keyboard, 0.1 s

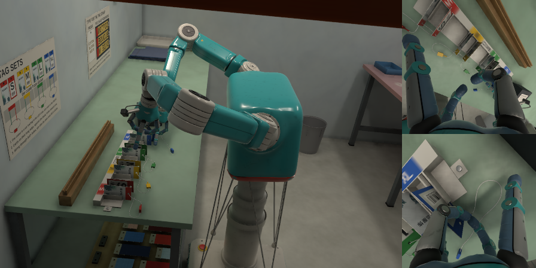R -136 764 1429, -16 99 1, 98 16 10, 0, tips 0 -6 111, 85 0 118, 0 6 111, -84 0 118. L -154 602 1133, -20 96 18, -97 -21 6, 13, tips 0 13 111, 95 0 109, 0 -14 111, -96 0 109. Base. Camera 788, 4 46 89, 100 -8 0

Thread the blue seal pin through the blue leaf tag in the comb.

R> s2
